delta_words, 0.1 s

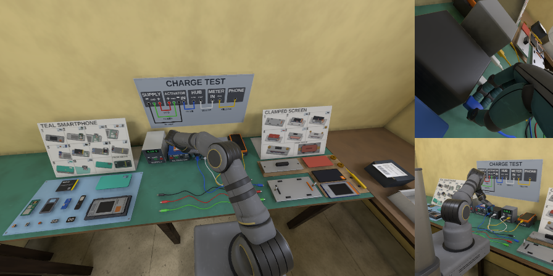R -56 640 492, 0 100 0, 99 0 11, 10, tips 14 27 104, 20 50 105, 5 50 105. Base. Head -6 44. Camera 690, 0 70 72, 100 0 0

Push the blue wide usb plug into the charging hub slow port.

R away 2 tipaway 0 close 10t504527488i497486494m499488494
